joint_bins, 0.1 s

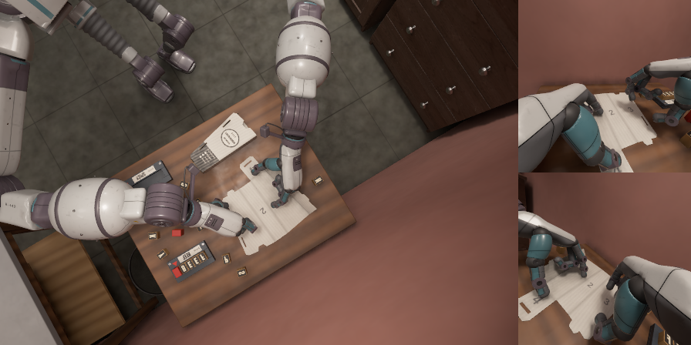R joints 94 68 -55 110 60 -58 44, 790 -344 46, 11 17 -98, 99 2 11, 35, tips 23 20 141, 23 95 140, 8 54 93. L joints 104 18 -71 84 73 -47 47, 817 -233 19, -27 -57 -77, -90 43 -1, 61, tips 24 -2 153, 22 -113 154, 8 -54 93. Torso joints 278. Base. Camera 819 -268 1002, -5 6 -100, 82 57 0

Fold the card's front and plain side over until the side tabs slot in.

129 128 126 129 126 126 118 67 128 124 127 128 131 127 129 128 130 128 127 128 126 130 127 127 129 128 128 128 128 128 128 128 128 128 128 128 128 128
